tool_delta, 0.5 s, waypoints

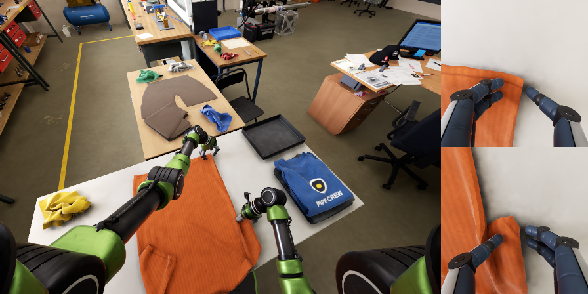R 128 843 231, -2 100 3, 96 1 27, 36, tips 0 -27 145, 12 26 146, -12 26 146. L -65 846 599, 0 100 0, 92 0 39, 37, tips 0 28 146, 12 -26 147, -12 -26 147. Base. Head 0 52. Camera 867, 0 79 62, 100 0 0

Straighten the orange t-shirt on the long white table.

R499500502500500499501t500499500i500500500m500500500 L500500501500500501501t500500500i500500500m500499500 B500500500 E500500
